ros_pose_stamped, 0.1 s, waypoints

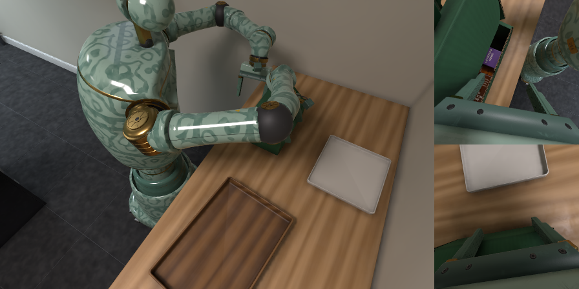R 565 -129 78, 31 -25 -92, -64 -77 0, 103. L 441 39 104, -22 -36 -91, -86 52 0, 89. Base. Camera 237 -678 794, 5 59 -81, 99 -13 -4
right_pose: {position: {x: 0.5645, y: -0.1293, z: 0.0779}, orientation: {x: 0.921, y: -0.332, z: 0.190, w: 0.068}}
right_gripper: {position: 0.1027}
left_pose: {position: {x: 0.4409, y: 0.0395, z: 0.1036}, orientation: {x: 0.481, y: -0.850, z: 0.104, w: 0.187}}
left_gripper: {position: 0.0894}
base: {forward: 0.0000, left: 0.0000, turn_left: 0.000}

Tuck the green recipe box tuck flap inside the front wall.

right_pose: {position: {x: 0.5664, y: -0.1310, z: 0.0719}, orientation: {x: 0.914, y: -0.324, z: 0.231, w: 0.083}}
right_gripper: {position: 0.1028}
left_pose: {position: {x: 0.4407, y: 0.0401, z: 0.1037}, orientation: {x: 0.481, y: -0.850, z: 0.105, w: 0.187}}
left_gripper: {position: 0.0900}
base: {forward: 0.0002, left: -0.0002, turn_left: 0.001}
